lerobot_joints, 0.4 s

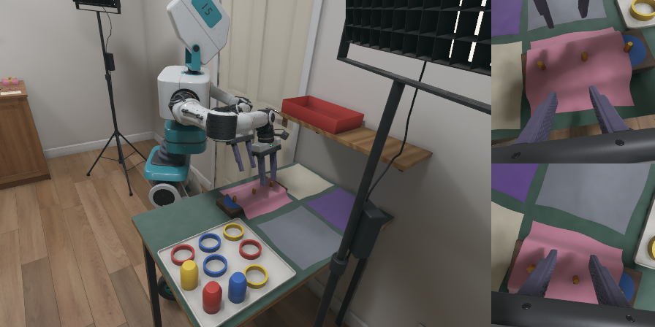R joints 113 66 -118 127 -99 84 110, 392 -323 121, 14 -18 -97, -76 -65 1, 56. L joints 65 0 -85 114 44 -82 48, 321 -183 101, 27 -48 -84, -87 -49 0, 56. Torso joints 336. Base. Camera 153 -1280 723, 13 87 -48, 99 -10 8
{"right_j1.pos": 113.3, "right_j2.pos": 66.1, "right_j3.pos": -118.2, "right_j4.pos": 127.0, "right_j5.pos": -98.9, "right_j6.pos": 83.7, "right_j7.pos": 109.8, "right_grip.pos": 44, "left_j1.pos": 65.1, "left_j2.pos": 0.2, "left_j3.pos": -84.9, "left_j4.pos": 113.7, "left_j5.pos": 43.6, "left_j6.pos": -81.7, "left_j7.pos": 47.8, "left_grip.pos": 44, "t1.pos": 336.1, "forward.pos": 0.0, "left.pos": 0.0, "turn_left.pos": 0.0}

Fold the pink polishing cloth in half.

{"right_j1.pos": 111.3, "right_j2.pos": 63.7, "right_j3.pos": -118.4, "right_j4.pos": 126.7, "right_j5.pos": -100.7, "right_j6.pos": 85.0, "right_j7.pos": 122.4, "right_grip.pos": 44, "left_j1.pos": 63.9, "left_j2.pos": -1.7, "left_j3.pos": -86.5, "left_j4.pos": 111.1, "left_j5.pos": 41.8, "left_j6.pos": -80.5, "left_j7.pos": 48.0, "left_grip.pos": 44, "t1.pos": 336.1, "forward.pos": -0.2, "left.pos": 0.0, "turn_left.pos": 0.0}
